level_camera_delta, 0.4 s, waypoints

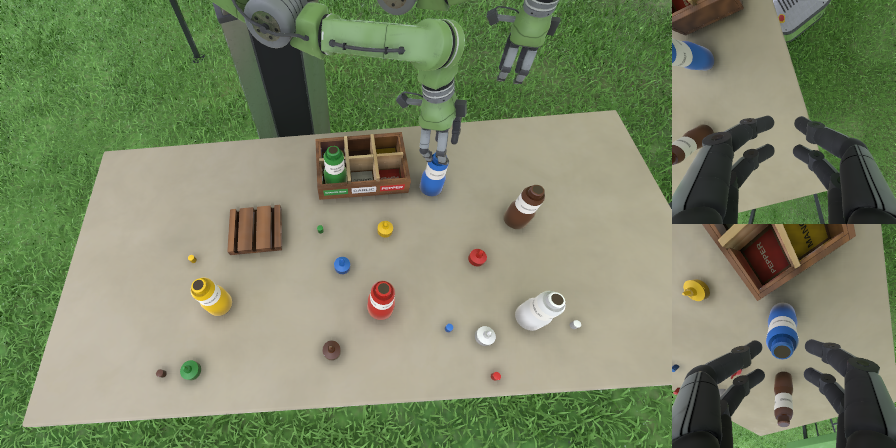R 204 677 550, 22 97 -11, 44 0 90, 47, tips 19 -31 146, 18 31 147, -18 31 147, -18 -32 146. L 373 620 721, -1 100 -1, 31 1 95, 22, tips 19 19 146, 18 -19 147, -18 -19 146, -18 19 147. Base. Camera 1595, -5 88 47, 100 5 0

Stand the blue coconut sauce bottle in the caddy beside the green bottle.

R501544497500500500501t500501500i500499500m500498500r500501500 L501500500500500500501t500500500i500499500m500500500r500501500 B500500500
